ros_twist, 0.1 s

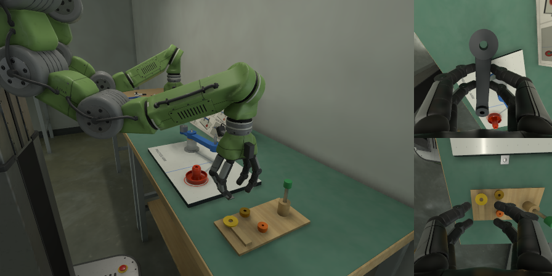R 485 -351 125, 0 0 -100, 99 17 0, 41, tips 19 -29 147, 18 28 146, -18 28 147, -18 -28 147. L 451 229 149, 0 0 -100, 98 -20 0, 19, tips 18 17 146, 18 -18 146, -18 -18 146, -18 18 146. Base. Camera 254 -807 461, 30 88 -38, 95 -32 2

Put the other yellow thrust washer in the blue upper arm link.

right_twist: {linear: {x: 0.001, y: 0.002, z: -0.067}, angular: {x: 0.00, y: 0.00, z: 0.00}}
right_gripper: {position: 0.041}
right_thumb: {thumb_x: 0.000, thumb_y: 0.000, thumb_z: 0.000}
right_index: {index_x: 0.000, index_y: 0.000, index_z: 0.000}
right_middle: {middle_x: 0.000, middle_y: 0.000, middle_z: 0.000}
right_ring: {ring_x: 0.000, ring_y: 0.000, ring_z: 0.000}
left_twist: {linear: {x: 0.000, y: 0.000, z: 0.000}, angular: {x: 0.00, y: 0.00, z: 0.00}}
left_gripper: {position: 0.004}
left_thumb: {thumb_x: 0.000, thumb_y: 0.000, thumb_z: 0.000}
left_index: {index_x: 0.000, index_y: 0.000, index_z: 0.000}
left_middle: {middle_x: 0.000, middle_y: 0.000, middle_z: 0.000}
left_ring: {ring_x: 0.000, ring_y: 0.000, ring_z: 0.000}
cmd_vel: {linear: {x: 0.000, y: 0.000}, angular: {z: 0.00}}
